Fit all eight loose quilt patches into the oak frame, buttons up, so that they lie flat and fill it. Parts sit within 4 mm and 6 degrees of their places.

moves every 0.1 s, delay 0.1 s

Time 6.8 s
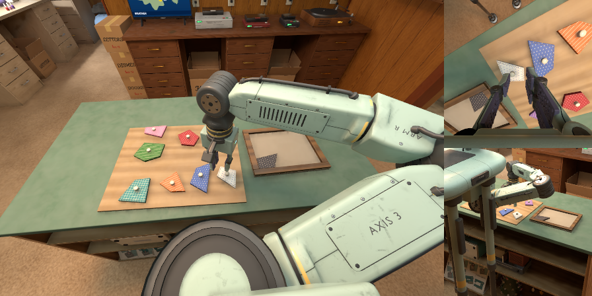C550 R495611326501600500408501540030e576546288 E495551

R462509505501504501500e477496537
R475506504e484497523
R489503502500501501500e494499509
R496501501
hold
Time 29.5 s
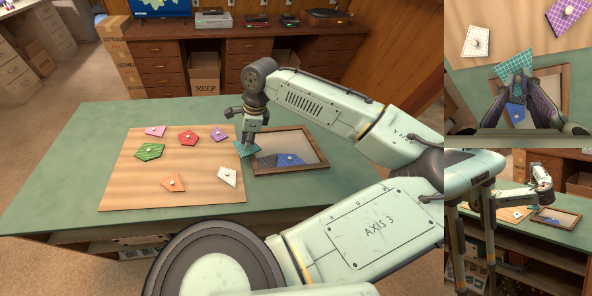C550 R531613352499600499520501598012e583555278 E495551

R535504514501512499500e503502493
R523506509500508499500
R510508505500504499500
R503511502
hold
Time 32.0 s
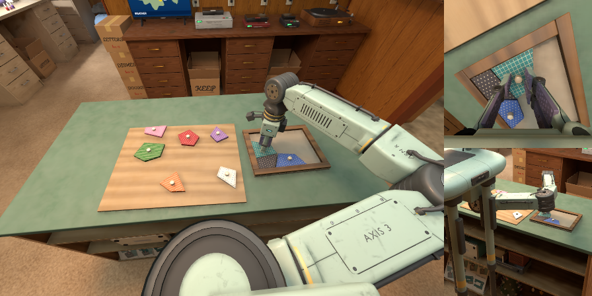C550 R543625357500600500535500594026e585562277 E495551

hold
R501496500
R501488500e499490498
R498481497500498500504
R492476493500495499500
R483477487500490500500
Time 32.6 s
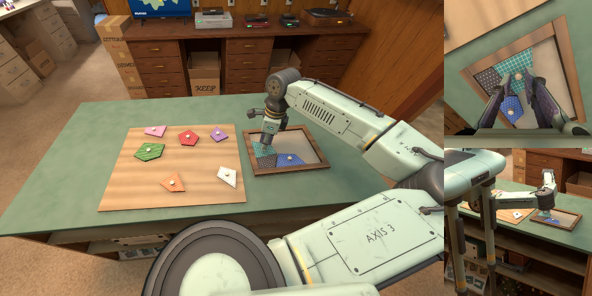C550 R542620356500600500533500594029e584558276 E495551

R474482479500484500500
R466488472500478500500
R462493469500475500500e500496497
R459496467499474500500e499496501
R458499467499475500500
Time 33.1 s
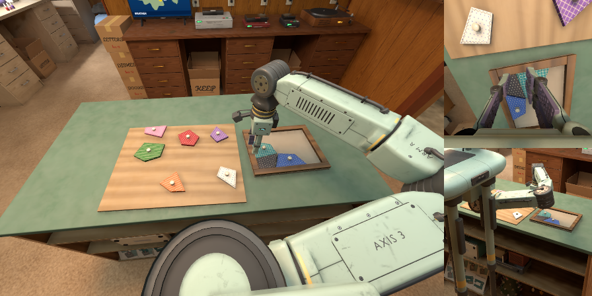C550 R527612344500600501500499600030e584555274 E495551

R460501468499476501500
R463503470499477501500
R470503476499481501500
R478503483500487501500
R488502491500493501500
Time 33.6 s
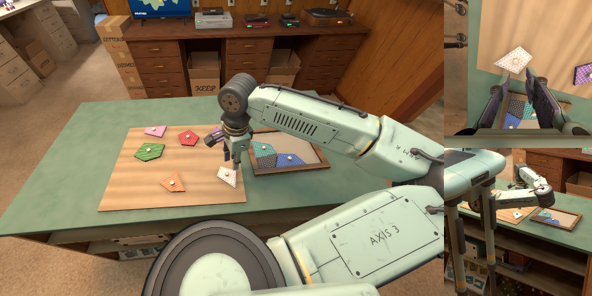C550 R508613329500600500462500592030e583557279 E495551

hold
hold
R500500500499500500500
hold
hold
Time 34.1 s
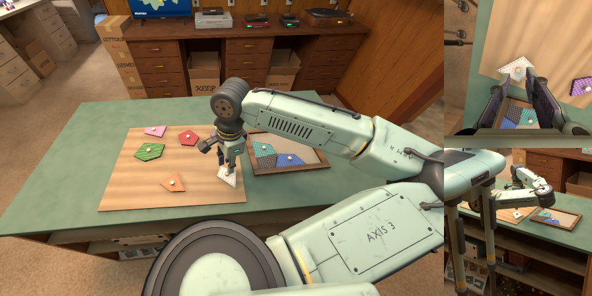C550 R506613328500600500458500591030e583557280 E495551

R500509500
R500518500e502506500
R500524500e501507501
R500522500
R500517500
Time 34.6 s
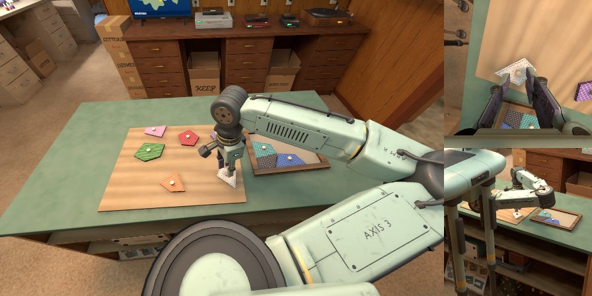C550 R506621328500600499458501591030e583560280 E495551

R500511500
hold
R500502500
hold
R500500500500500500481
hold
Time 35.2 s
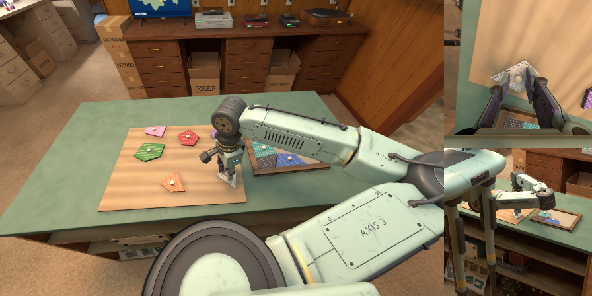C550 R506625328500600500458500591030e583561281 E495551

hold
hold
hold
hold
R500497500
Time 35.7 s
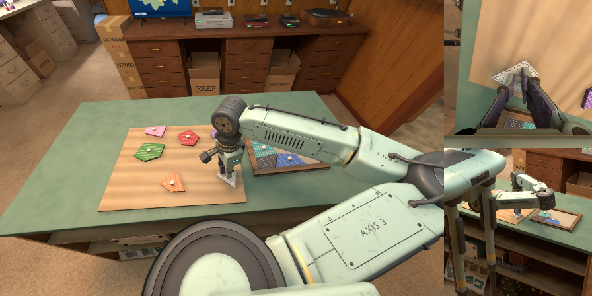C550 R506625328500600500458500591012e583561281 E495551

R500491500
R500484500
R500479500
R500482500
hold
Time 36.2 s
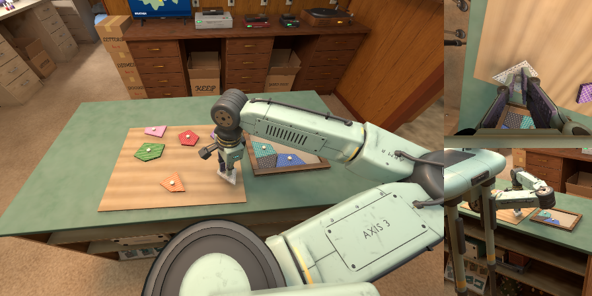C550 R506618328500600500458500591012e583558280 E495551

hold
hold
hold
R505495506500498500500
R511490514500496500500
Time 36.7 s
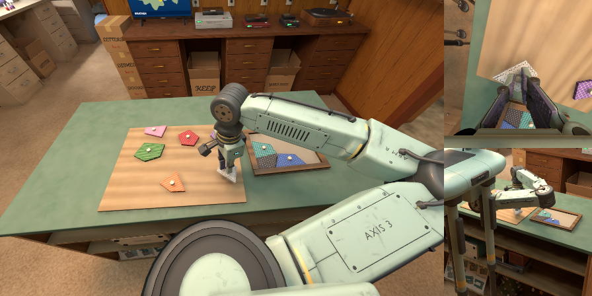C550 R507616328500600500457500590012e583558280 E495551

R521489527500492500500
R528492537500489500500e500504502
R534495545500487500500e499505505
R538498549500485500500e498505508
R539500552501484500500
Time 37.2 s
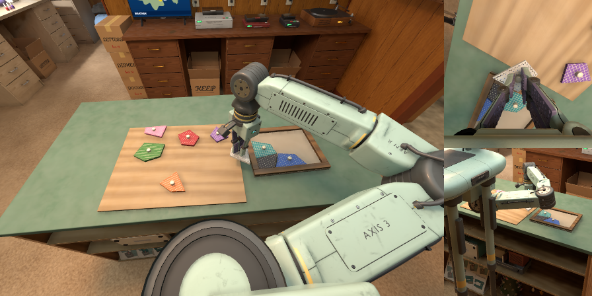C550 R522612348499600499440500580012e583560281 E495551

R538501550501485499500
R536503547501486499500
R532504542501487499500
R524505532501490499500
R516506521501494499500e496500508
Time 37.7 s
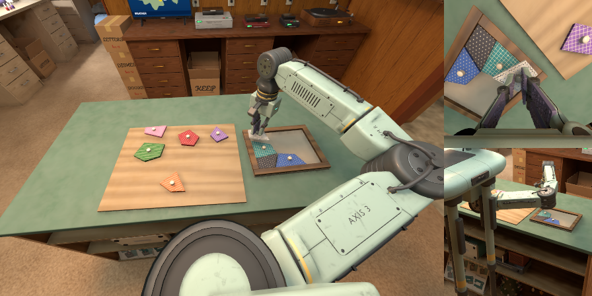C550 R539614369499600499423500564012e580564290 E495551

R507508510e499500502
R502510503501499499500
R499508500
hold
R500500500
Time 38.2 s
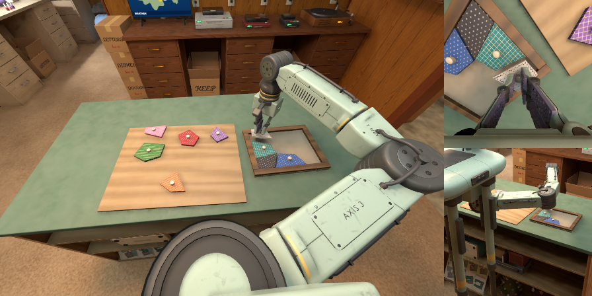C550 R541617372500600500422500562012e580565291 E495551

hold
R500501500
R500506501
R501511501
R501513501
R500511500
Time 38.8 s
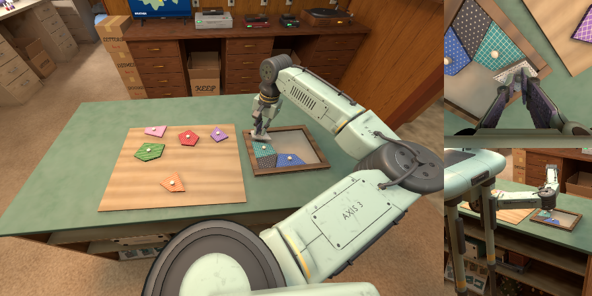C550 R541621372500600500422500562012e580567291 E495551

R500509500
R500507500
R498506500
R496504501
R496503501
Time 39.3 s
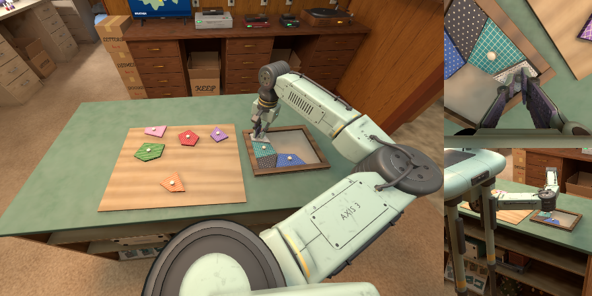C550 R540625372500600500422500562012e580569291 E495551

hold
R500500500
hold
R500500500500500500514
hold
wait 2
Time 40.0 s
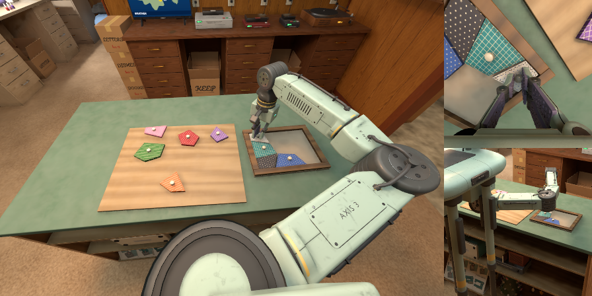C550 R540625372500600500422500562020e580570292 E495551

hold
hold
R500499500
R500492500
R499485499500500500504
R493479495e499486499
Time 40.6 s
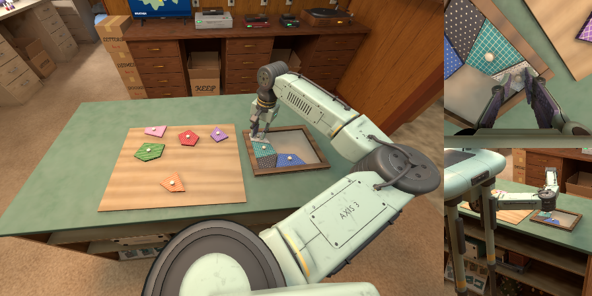C550 R540623372500600500422500562026e580568291 E495551

R485477490
R473479481500499500500
R461484473
R453490468500498500500e499492500
R448494465e496492505
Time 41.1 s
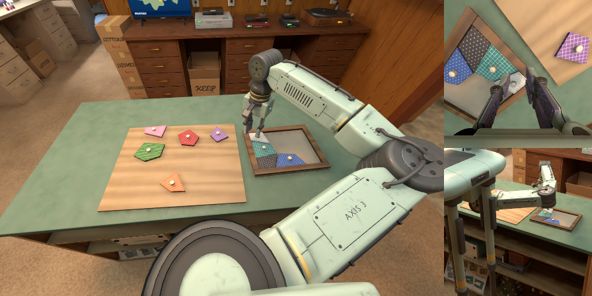C550 R527613364500600500421500561030e579562291 E495551

R447498464499498501500e494494509
R446500464e492493512
R446500464500498501500
R446500463
R445500463499498501500
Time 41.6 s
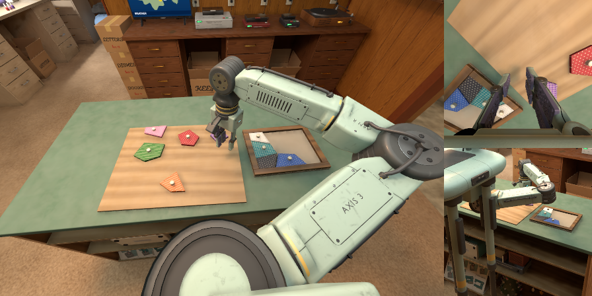C550 R500612346500600501419500559030e575558298 E495551

R447501464e477489528
R447501464499498500500
R446501464
R450501467500498501500
R456502470
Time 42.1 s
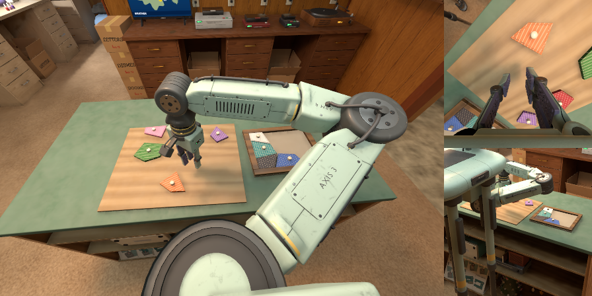C550 R473612327501600500418501557030e559553314 E495551

R467502477
R478503486499499501500
R489502494
hold
hold
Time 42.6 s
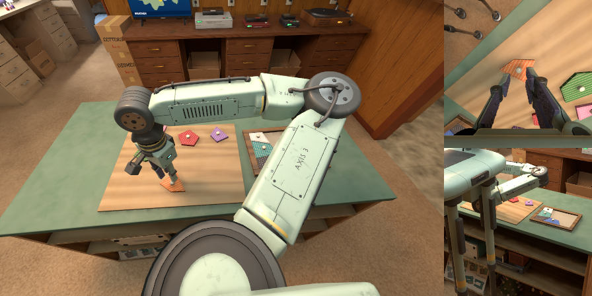C550 R460613319500600500417500555030e550551321 E495551

hold
R500509500e500500500
R500518500
R501523500
R501522500
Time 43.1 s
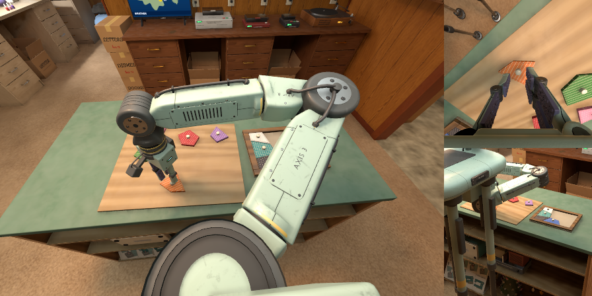C550 R460618319500600500417500555030e551553321 E495551

R500518500
R499512500
hold
hold
hold
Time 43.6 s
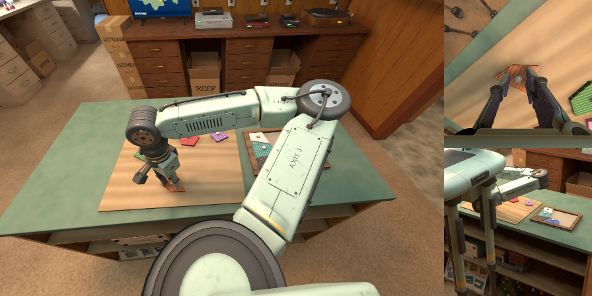C550 R460625319500600500417500555030e550556322 E495551

R501500500500500500482
hold
hold
hold
hold
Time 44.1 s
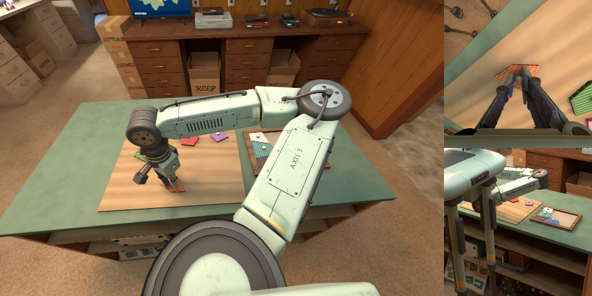C550 R460625319500600500417500555013e551556322 E495551

R500500500500500500497
hold
hold
R500497500500500500496
R500491500500500500509
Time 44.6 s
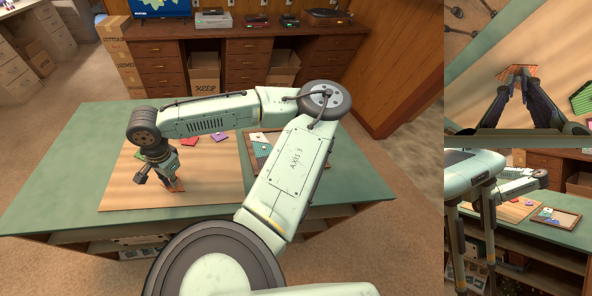C550 R460624319500600500417500555012e551556322 E495551

R500484500500500500490
R500479500
R500483500
R500491501
hold
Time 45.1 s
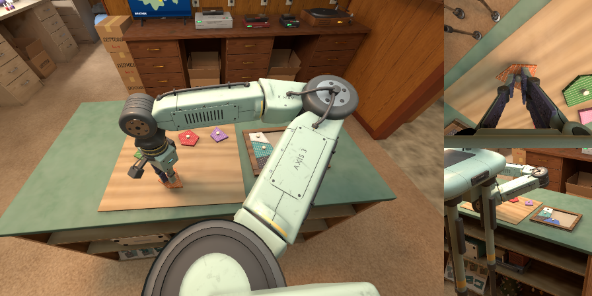C550 R460617319499600500417500555011e551553321 E495551

R500500500500500500510
hold
hold
R500500500500500500497
R500500500500500500491
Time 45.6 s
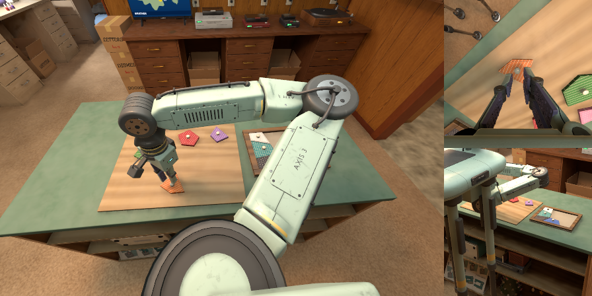C550 R460617319499600500417500555020e551553321 E495551

hold
hold
hold
R500500500500500500519
hold
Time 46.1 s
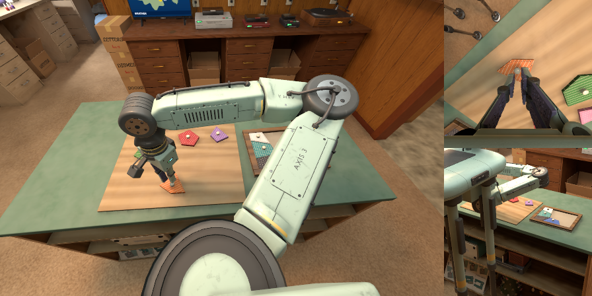C550 R460617319499600500417500555015e551553321 E495551

hold
hold
hold
hold
R499504500
R499510498
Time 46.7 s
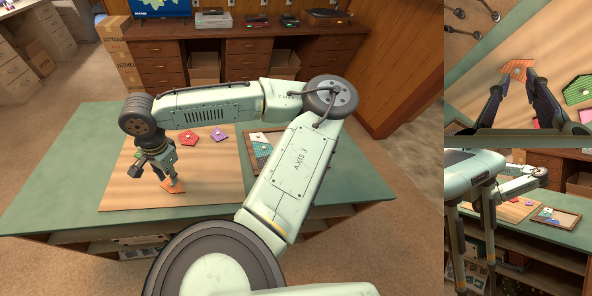C550 R460617319499600500417500555030e551553321 E495551

R499515497
R500516497e497504502
R500514499e498502501
R500510499
R500506500
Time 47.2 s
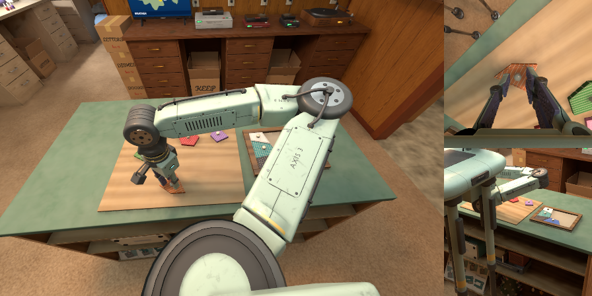C550 R460624318500600500417500555030e550555322 E495551

hold
hold
hold
R500500500500500500481
hold
hold
